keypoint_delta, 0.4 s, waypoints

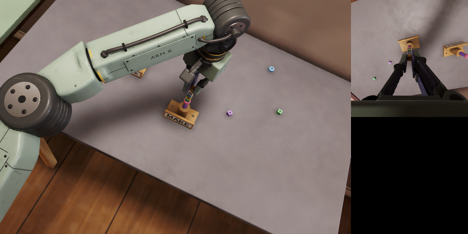R 161 650 391, 0 100 0, -78 0 62, 10. Camera 818, 16 89 42, 98 -17 0

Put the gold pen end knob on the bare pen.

R500500500475500492522500506
